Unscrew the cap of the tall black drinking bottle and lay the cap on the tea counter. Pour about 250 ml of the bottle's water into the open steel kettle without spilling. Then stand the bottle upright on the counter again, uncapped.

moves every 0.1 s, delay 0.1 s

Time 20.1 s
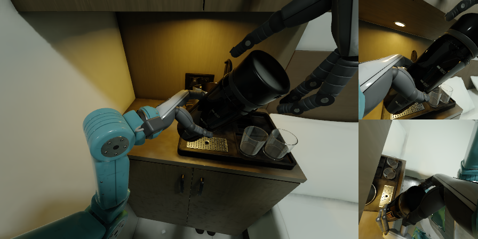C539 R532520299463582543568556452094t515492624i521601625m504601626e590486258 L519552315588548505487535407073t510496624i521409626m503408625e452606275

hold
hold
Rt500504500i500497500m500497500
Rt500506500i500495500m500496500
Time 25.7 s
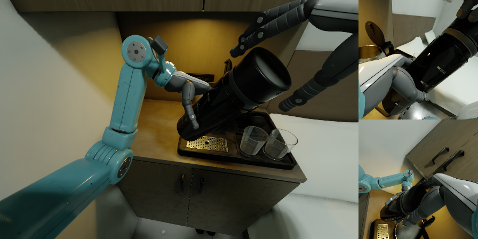C539 R532520299463583542449444565096t515492624i521604625m504602625e628522244 L518552314541562433421488440070t510494624i521410626m504409625e454580301

R499499500480544523500i500497501 L499498499507486493500
R499499500479545524500t500501500i500496500 L499498499507486493500
R499499500479545524500i500500499 L499498499507486493500
R500500499479545524500i500501498 L499498498507486493500
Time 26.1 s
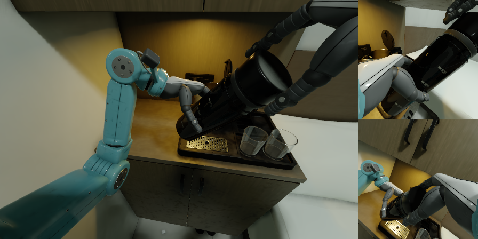C539 R532520299462582542518462591090t515494624i521597627m504601625e617507252 L519552314559563450434502425070t510494624i521410626m503409625e451587296

R500500499479545523500i500503497 L499499498506487492500
R500500499479545523500i500504496 L499499499506487492500
R499500500479545523500i500502499 L499499499506486493500
R500501500479545523500i500501501 L499499498507486493500
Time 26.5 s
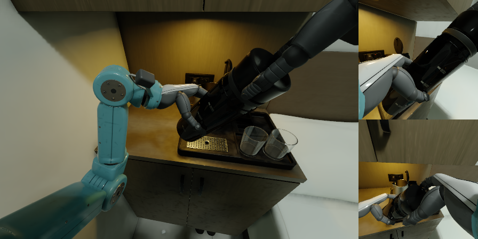C539 R532519299462582542572498569091t515494624i521600624m504600625e605497258 L519552314573560466449514415070t510495624i521410626m504409625e449593291

R500500499479545523500 L500499498507487493500
R500500499479545523500 L500499499507487493500
R500500500480545523500 L500498499506487493500
R500500500481543522500 L499498498506487494500
